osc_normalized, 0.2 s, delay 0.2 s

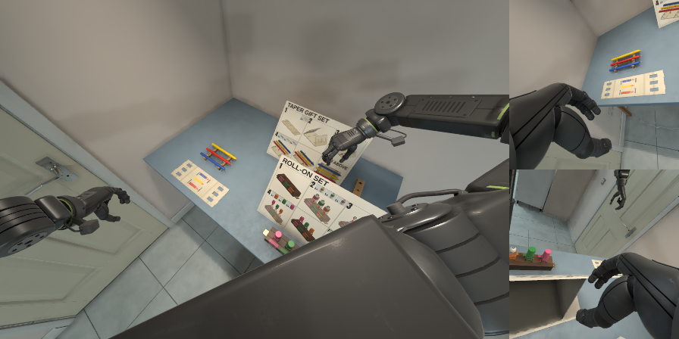R 342 -413 309, -7 10 -99, 22 97 8, 40, tips 12 13 105, 20 65 105, 5 66 105, -9 34 56, -18 33 50. L 423 241 320, 0 0 -100, -94 33 0, 36, tips 13 -15 104, 20 -63 105, 6 -63 105, -8 -34 55, -18 -32 50. Base. Camera 119 -28 759, 53 -22 -82, -38 -92 0

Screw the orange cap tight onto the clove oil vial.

[-0.029, -0.095, -0.285, -0.029, -0.028, 0.071, 0.02, 0.000, 0.000, 0.000, 0.000, 0.000, 0.000, 0.000, 0.000, 0.000, 0.000, 0.000, 0.000, 0.000, 0.000, 0.000, 0.000, -0.002, 0.000, 0.000, 0.000, 0.000, 0.12, 0.000, 0.000, 0.000, 0.000, 0.000, 0.000, 0.000, 0.000, 0.000, 0.000, 0.000, 0.000, 0.000, 0.000, 0.000, 0.000, 0.000, 0.000]
